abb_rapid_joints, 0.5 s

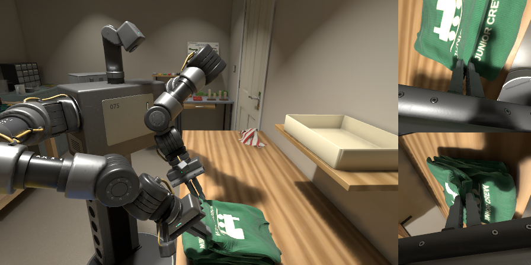R joints 101 38 -114 109 -28 -2 21, 574 -97 131, 31 62 -72, -53 -52 -67, 7. L joints 120 -16 -118 114 -71 -5 -13, 471 8 131, 49 16 -86, -63 -62 -48, 6. Torso joints 679. Base. Camera 838 -451 566, -60 73 -34, 77 64 2
T_ROB_R: MoveAbsJ [101.0,37.8,-113.9,109.4,-27.8,-2.5,20.6], vmax, fine, tool0;
T_ROB_R: g_MoveTo 6.8;
T_ROB_L: MoveAbsJ [120.1,-16.3,-118.4,113.8,-70.9,-4.9,-12.8], vmax, fine, tool0;
T_ROB_L: g_MoveTo 6.4;
Set_torso [678.6];
Set_base [0.0,0.0,0.0];

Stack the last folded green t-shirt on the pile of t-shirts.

T_ROB_R: MoveAbsJ [97.0,39.2,-116.5,110.0,-23.8,-5.3,16.4], vmax, fine, tool0;
T_ROB_R: g_MoveTo 4.5;
T_ROB_L: MoveAbsJ [115.6,-19.7,-121.7,112.2,-69.3,-8.2,-10.2], vmax, fine, tool0;
T_ROB_L: g_MoveTo 5.1;
